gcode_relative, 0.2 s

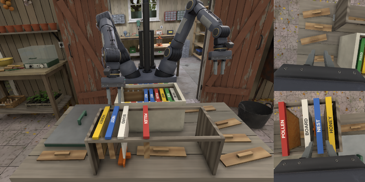R 613 -177 282, 34 0 -94, 0 -100 0, 40. L 405 409 342, 26 0 -97, 0 -100 0, 27. Base. Camera 1251 -23 639, -90 -6 -43, -4 100 -5

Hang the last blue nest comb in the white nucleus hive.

T1 G91 G1 X29.6 Y-0.9 Z-13.3
